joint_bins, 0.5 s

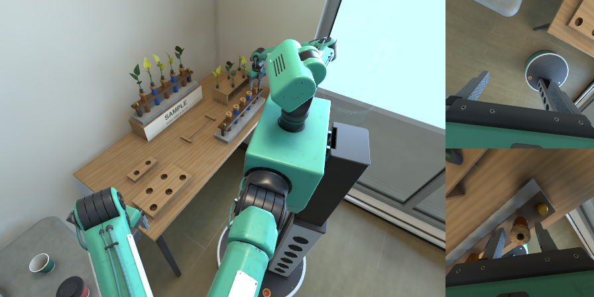R joints 64 108 -85 96 -84 69 -150, 318 -732 1001, 1 0 -100, -68 -73 -1, 54. L joints 6 92 19 128 107 -108 41, 365 432 1222, 0 0 -100, 0 -100 0, 110. Torso joints 731. Base. Camera 66 548 1852, 23 -62 -75, -94 -35 0

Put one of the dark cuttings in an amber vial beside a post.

130 135 147 132 131 148 127 126 128 128 128 128 128 128 128 255 128 128 128 128
